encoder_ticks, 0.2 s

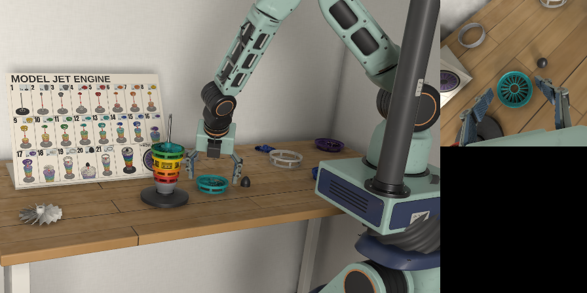R joints -71 41 -22 118 -39 26 121, 406 261 800, 43 -26 -86, -52 -85 0, 106. Torso joints 313. Base. Camera -768 911 1300, 83 -47 -30, -46 -88 10
1237,2509,1796,3395,1605,2342,3429,106,313,0,0,2048

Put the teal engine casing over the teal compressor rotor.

1234,2521,1792,3395,1603,2330,3436,106,313,0,0,2048
